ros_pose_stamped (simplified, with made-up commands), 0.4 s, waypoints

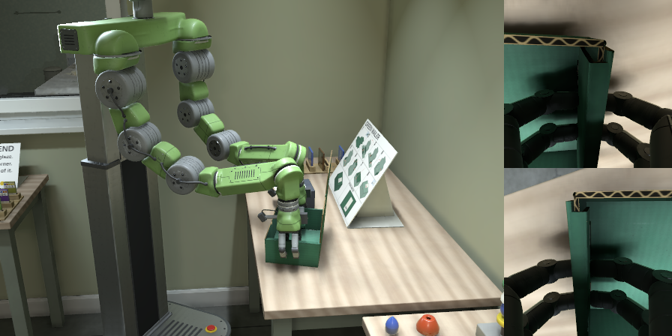R 587 -119 811, 7 -1 -100, -28 96 -3, 5, tips 18 -13 129, 18 8 127, -18 7 130, -18 -14 129. L 519 109 801, 3 14 -99, -29 95 13, 6, tips 18 7 126, 18 -15 126, -18 -16 127, -18 5 130. Base. Camera 1117 -1429 1599, -42 84 -34, 90 44 -2
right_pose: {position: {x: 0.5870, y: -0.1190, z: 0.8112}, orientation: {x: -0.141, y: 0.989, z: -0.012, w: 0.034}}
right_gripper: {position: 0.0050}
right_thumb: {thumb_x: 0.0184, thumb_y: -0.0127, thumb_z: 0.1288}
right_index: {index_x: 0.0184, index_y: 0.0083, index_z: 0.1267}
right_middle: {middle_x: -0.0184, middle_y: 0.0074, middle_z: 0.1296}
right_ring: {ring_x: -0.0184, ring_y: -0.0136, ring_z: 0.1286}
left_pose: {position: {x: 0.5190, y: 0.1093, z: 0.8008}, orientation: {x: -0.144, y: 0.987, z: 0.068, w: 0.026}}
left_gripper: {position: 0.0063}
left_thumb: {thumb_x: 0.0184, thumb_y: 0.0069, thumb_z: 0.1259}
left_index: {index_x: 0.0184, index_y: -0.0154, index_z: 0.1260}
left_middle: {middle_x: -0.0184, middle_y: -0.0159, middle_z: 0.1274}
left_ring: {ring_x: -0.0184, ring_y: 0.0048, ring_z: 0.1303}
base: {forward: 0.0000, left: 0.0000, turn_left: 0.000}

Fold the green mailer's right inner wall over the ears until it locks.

right_pose: {position: {x: 0.5866, y: -0.1189, z: 0.8117}, orientation: {x: -0.141, y: 0.989, z: -0.013, w: 0.034}}
right_gripper: {position: 0.0000}
right_thumb: {thumb_x: 0.0184, thumb_y: -0.0027, thumb_z: 0.1232}
right_index: {index_x: 0.0184, index_y: -0.0027, index_z: 0.1204}
right_middle: {middle_x: -0.0184, middle_y: -0.0137, middle_z: 0.1126}
right_ring: {ring_x: -0.0184, ring_y: 0.0044, ring_z: 0.1167}
left_pose: {position: {x: 0.5190, y: 0.1089, z: 0.8010}, orientation: {x: -0.144, y: 0.987, z: 0.071, w: 0.026}}
left_gripper: {position: 0.0000}
left_thumb: {thumb_x: 0.0184, thumb_y: 0.0039, thumb_z: 0.1242}
left_index: {index_x: 0.0184, index_y: -0.0094, index_z: 0.1238}
left_middle: {middle_x: -0.0184, middle_y: 0.0010, middle_z: 0.1165}
left_ring: {ring_x: -0.0184, ring_y: -0.0161, ring_z: 0.1140}
base: {forward: 0.0044, left: 0.0588, turn_left: -0.072}
